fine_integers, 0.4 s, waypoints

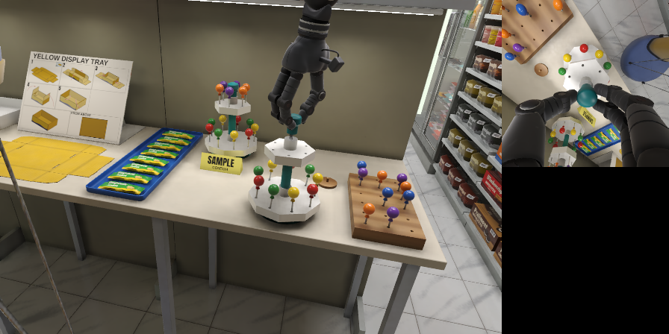R 304 -681 222, 10 5 -99, -43 90 0, 24, tips 0 -23 175, 15 24 177, -15 23 177. Base. Camera -384 -432 464, 87 -19 -46, -19 -98 5
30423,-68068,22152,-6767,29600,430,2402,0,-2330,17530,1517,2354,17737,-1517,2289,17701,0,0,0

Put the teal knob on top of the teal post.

30467,-68055,21153,-6772,29592,424,941,0,156,16442,1517,213,16944,-1517,125,16902,0,-3,0
